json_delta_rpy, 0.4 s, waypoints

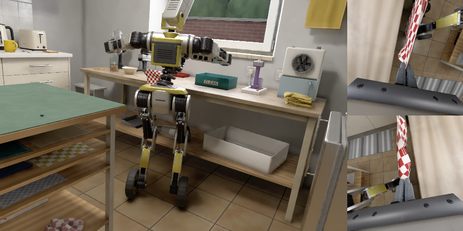R 282 31 856, 13 54 -83, 94 -32 -6, 2. L 382 252 867, -15 -8 -99, -91 40 10, 2. Base. Camera -1658 -290 1121, 95 13 -28, 16 -98 8

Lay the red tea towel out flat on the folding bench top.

{"right": {"position": {"x": 100.2, "y": -39.8, "z": -12.6}, "rotation": {"roll": -14.0, "pitch": 9.1, "yaw": -21.1}, "grip": 0.03}, "left": {"position": {"x": 106.1, "y": -43.8, "z": -19.8}, "rotation": {"roll": 4.4, "pitch": 4.7, "yaw": -0.5}, "grip": 0.00}, "base": {"forward": -0.1, "left": -0.1, "turn_left": 0.0}}
